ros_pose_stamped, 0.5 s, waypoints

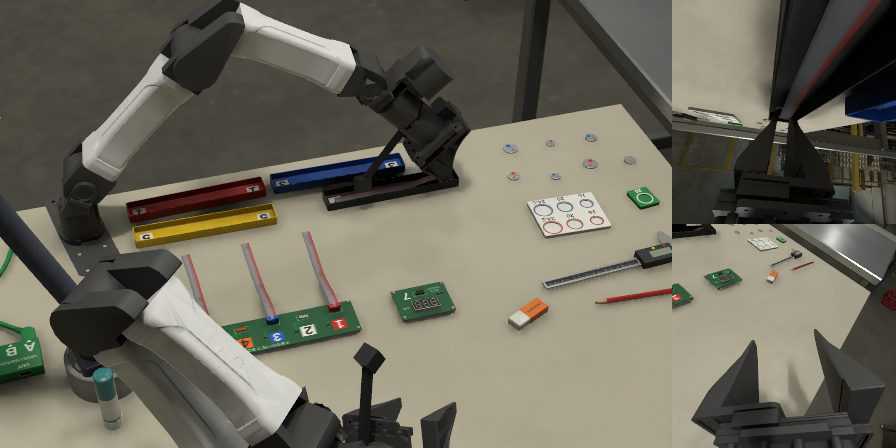R 297 -328 118, 85 32 -42, 50 -76 43, 75. L 614 142 17, 66 -12 -74, 19 98 1, 16. Camera -168 -1044 1149, 33 67 -66, 89 -45 -1
right_pose: {position: {x: 0.2967, y: -0.3284, z: 0.1184}, orientation: {x: 0.769, y: 0.348, z: 0.536, w: 0.034}}
right_gripper: {position: 0.0750}
left_pose: {position: {x: 0.6139, y: 0.1421, z: 0.0173}, orientation: {x: 0.092, y: 0.928, z: -0.031, w: 0.360}}
left_gripper: {position: 0.0157}

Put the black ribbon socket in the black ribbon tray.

left_pose: {position: {x: 0.6142, y: 0.1422, z: 0.0175}, orientation: {x: 0.091, y: 0.928, z: -0.030, w: 0.361}}
left_gripper: {position: 0.0307}
